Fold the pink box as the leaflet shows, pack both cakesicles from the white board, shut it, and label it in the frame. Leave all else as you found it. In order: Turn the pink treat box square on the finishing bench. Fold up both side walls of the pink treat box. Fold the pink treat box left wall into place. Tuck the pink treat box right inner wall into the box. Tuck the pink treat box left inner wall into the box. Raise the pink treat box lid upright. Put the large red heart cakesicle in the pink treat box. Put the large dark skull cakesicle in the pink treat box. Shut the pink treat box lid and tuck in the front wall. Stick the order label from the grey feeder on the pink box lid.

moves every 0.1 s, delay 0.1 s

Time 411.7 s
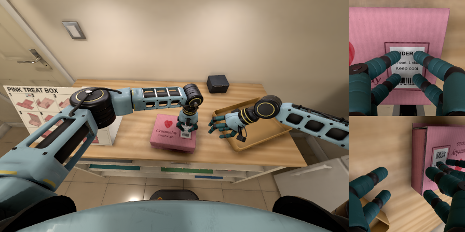C553 R547621321450586507414450512049t519467631i519532631m481532631r481468631e623556260 L514633332500600500599500486016t519516631i519484631m481484631r481516631e444564305 E500554

L499508498
hold
L499508499
Lt500501500
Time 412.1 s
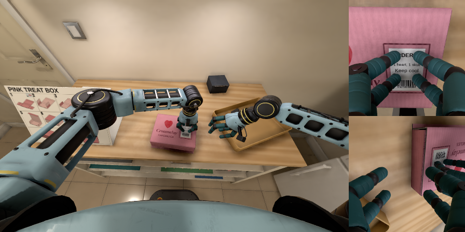C553 R547621322450586507414450512049t519467631i519532631m481532631r481468631e623556261 L515634333500600500599500486016t519516631i519484631m481484631r481516631e444564306 E500554

hold
L499504499
L499499498r500501501
L499495497
L498491494
L497490488
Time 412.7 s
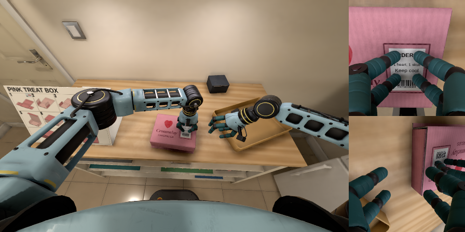C553 R547621321450586507414450512049t519467631i519532631m481532631r481468631e623556260 L514633332500600500599500486016t519516631i519484631m481484631r481517631e443563305 E500554

L496493482
L497500483
L498506488r500499499
L498509494
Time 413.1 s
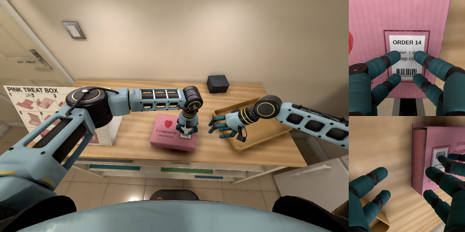C553 R547621321450586507414450512049t519467631i519532631m481532631r481468631e623556261 L514632327500600500599500486016t519516631i519484631m481484631r481517631e441563306 E500554

L498509497
L499509499
L499508499
hold
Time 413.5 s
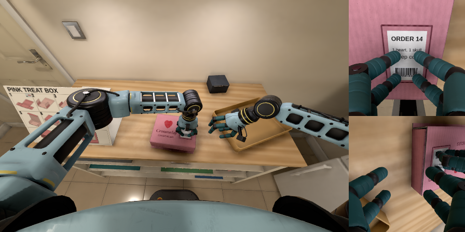C553 R547621321450586507414450512049t519467631i519532631m481532631r481468631e623556261 L514634327500600500599500486016t519517631i519484631m481484631r481516631e442564306 E500554

hold
Li500501500m500501500
Lt500497499i500506498m500506498r500495499
L499503499t500494498i500511496m500511496r500490497
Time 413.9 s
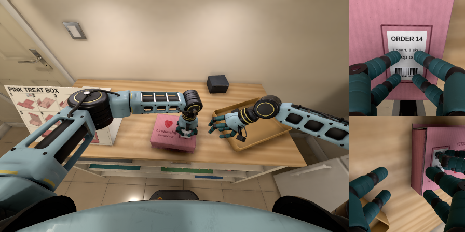C553 R547621322450586507414450512049t519467631i519532631m481532631r481468631e623556261 L514634327500600501599500486016t519516630i519484631m481484630r481516630e442564306 E500554

L498499499t500493498i500512496m500512496r500489496
R499499499 L497494500
L495489502t500505502i500491503m500491503r500507503
L492489505t500506503i500489504m500490504
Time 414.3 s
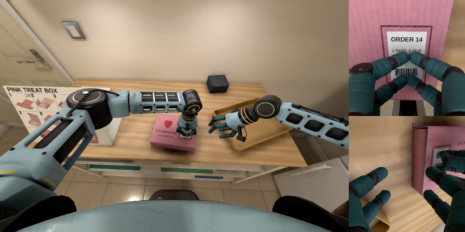C553 R547621321450586507414450512049t519467631i519532631m481532631r481468631e623556260 L513632326500600500599500486002t519511629i519493628m481492628r481508628e441563305 E500554

L488494508t500505502
L488501508r500504501
L491506506
L494508503
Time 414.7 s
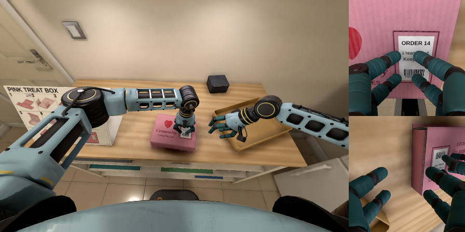C553 R547621321450586507414450512049t519467631i519532631m481532631r481468631e623556260 L510632329500600500599500486016t519516631i519484631m481484631r481516631e438563306 E500554

L497509500
L499508499
L499508499
hold
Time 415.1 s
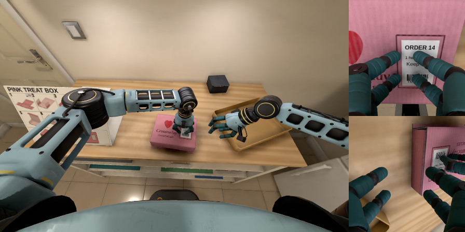C553 R547621321450586507414450512049t519467631i519532631m481532631r481468631e623556261 L510634330500600500599500486015t519515631i519484631m481484631r481515631e438564306 E500554

hold
Lr500501501
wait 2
R500496499t500488500i500512500m500513500r500488500 L498503499t500502501r500502501
R502493498t500484500i500516500m500517500r500484500 L498499499t500504501i500497500m500498500r500504501
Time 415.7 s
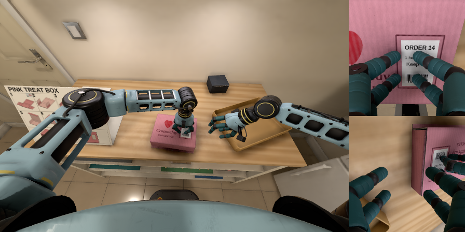C553 R547621322450586507414450512049t519467631i519533631m481533631r481467631e623556261 L510634331500600500599500486015t519515631i519484631m481484631r481515630e439564306 E500554

R503490498t500487500m500514500r500486500 L498493499t499505501m500497500r500505501
R503489496 L498486499t499509501i500494500m500493500r500509501
R503488496 L494476498t500515500i500487500m500486500r500515500
R503488495i500502500 L488469498t500511500i500488500r500512500
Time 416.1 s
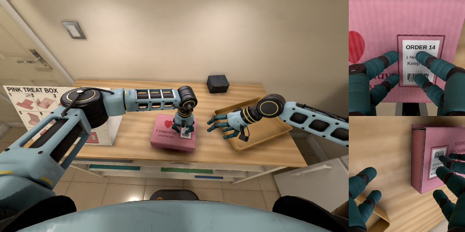C553 R548618320450586507414450512079t519452631i519547631m481548631r481453631e624554258 L509631330500600500599500486027t518523632i519479631m481479631r481522632e437562306 E500554

R502489496 L482465499
R502489496 L478465500t500503500i500495500m500495500r500504500
R502490497 L474465500t500513500i500485500m500485500r500514500
R503489497 L469465500t500517500i500482500m500482500r500517500
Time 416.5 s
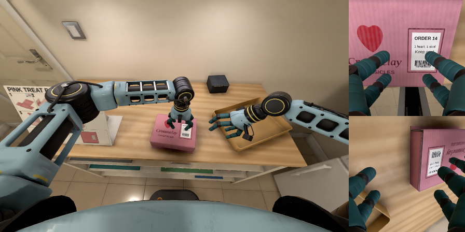C553 R550614319450586507414450512080t519452631i519548631m481548631r481452631e624553256 L504620330500600501599500486048t518533632i519468631m481468631r481532631e430556306 E500554

R503489496 L465465499m500486500
R503489496 L461465499
R503489496 L460466499
R502490496 L461468499
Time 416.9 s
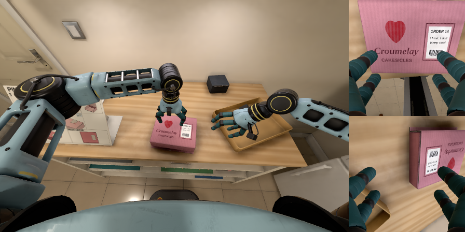C553 R551610318450586507414450512080t519452631i519548631m481548631r481452631e625552254 L491606330500600501599500486080t518548632i519452631m481452631r481548631e418551304 E500554

R501493497 L472477499
hold
hold
hold
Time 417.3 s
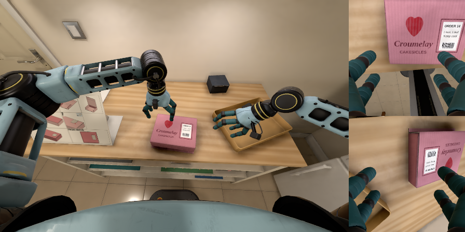C553 R552609318450586507414450512080t519452631i519548631m481548631r481452631e626551254 L484601330500600500599500486081t518548632i519452631m481452631r481548631e413548302 E500554

hold
hold
hold
hold
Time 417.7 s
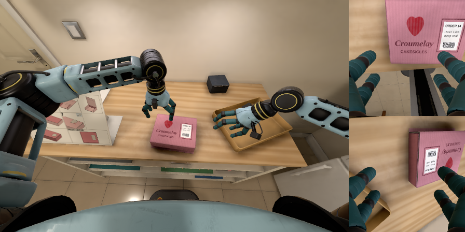C553 R552609318450586507414450512080t519452631i519548631m481548631r481452631e625551253 L484601330500600500599500486081t518548632i519452631m481452631r481548631e413548302 E500554

hold
hold
hold
hold
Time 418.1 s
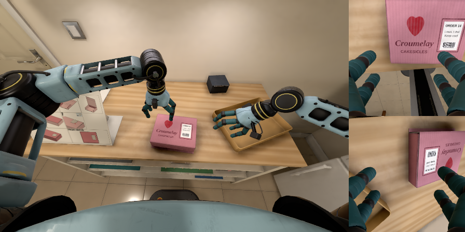C553 R552609318450586507414450512080t519452631i519548631m481548631r481452631e625551254 L484601330500600500599500486081t518548632i519452631m481452631r481548631e413548302 E500554

hold
hold
hold
hold
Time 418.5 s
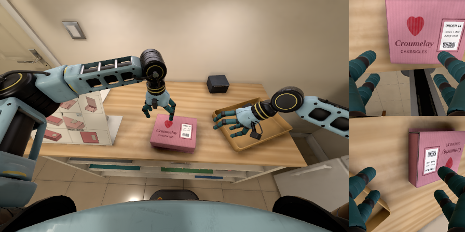C553 R552609318450586507414450512080t519452631i519548631m481548631r481452631e625551254 L484601330500600500599500486081t518548632i519452631m481452631r481548631e413548302 E500554

done
